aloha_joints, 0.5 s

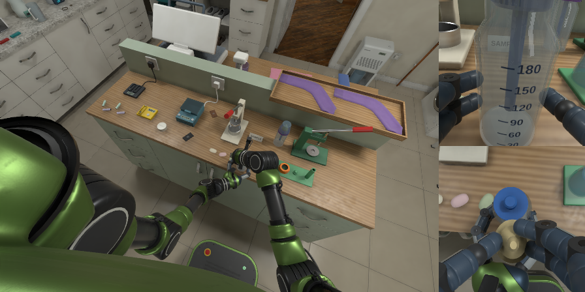R joints -32 4 101 27 -65 104, 523 71 179, 46 4 -88, 8 -100 0, 14, tips 0 -17 145, 12 10 146, -12 18 146. L joints -8 -1 55 115 -48 -35, 565 75 48, 97 -18 -19, -18 -98 0, 50, tips 0 33 144, 12 -34 146, -12 -34 146. Torso joints 817. Base. Camera 98 25 948, 50 19 -85, 35 -94 0
[-0.133, -0.023, 0.962, 2.001, -0.842, -0.611, 0.40, 0.000, 0.033, 0.144, 0.012, -0.034, 0.146, -0.012, -0.034, 0.146, -0.555, 0.068, 1.757, 0.468, -1.136, 1.816, 0.11, 0.000, -0.017, 0.145, 0.012, 0.010, 0.146, -0.012, 0.018, 0.146, 0.817, 0.000, 0.000, 0.000]

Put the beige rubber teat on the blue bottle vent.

[-0.132, -0.023, 0.961, 2.001, -0.842, -0.611, 0.28, 0.000, 0.000, 0.132, 0.012, -0.004, 0.137, -0.012, -0.004, 0.137, -0.545, 0.110, 1.712, 0.459, -1.159, 1.814, 0.00, 0.000, -0.010, 0.142, 0.012, 0.006, 0.144, -0.012, 0.010, 0.143, 0.817, 0.000, 0.000, 0.000]
